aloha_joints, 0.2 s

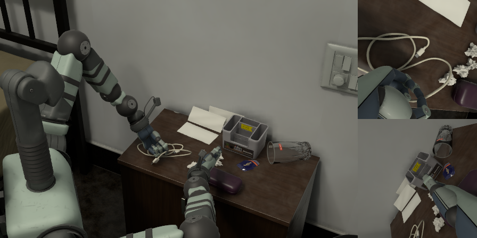R joints 105 13 58 98 -14 14 41, 506 185 142, -15 99 7, 87 16 -47, 25, tips 46 87 63, 22 121 81, 4 129 86, -15 122 82. L joints 155 30 -31 124 -31 -15 79, 444 281 57, 47 -84 -26, -9 -34 93, 0, tips 15 -31 91, 17 -42 92, 5 -37 57, -8 -35 50. Torso joints 252. Camera 101 -938 1171, 24 76 -61, 95 -30 0
[2.701, 0.520, -0.538, 2.170, -0.538, -0.254, 1.377, 0.00, 0.015, -0.031, 0.091, 0.017, -0.042, 0.092, 0.005, -0.037, 0.057, -0.008, -0.035, 0.050, 1.840, 0.233, 1.005, 1.708, -0.236, 0.247, 0.710, 0.31, 0.046, 0.087, 0.063, 0.022, 0.121, 0.081, 0.004, 0.129, 0.086, -0.015, 0.122, 0.082, 0.252]

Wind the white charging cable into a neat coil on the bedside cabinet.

[2.717, 0.620, -0.566, 2.130, -0.583, -0.346, 1.440, 0.00, 0.015, -0.034, 0.090, 0.017, -0.039, 0.090, 0.005, -0.037, 0.057, -0.008, -0.035, 0.050, 1.840, 0.233, 1.005, 1.708, -0.236, 0.247, 0.710, 0.31, 0.047, 0.088, 0.063, 0.022, 0.121, 0.081, 0.004, 0.128, 0.085, -0.016, 0.122, 0.081, 0.252]
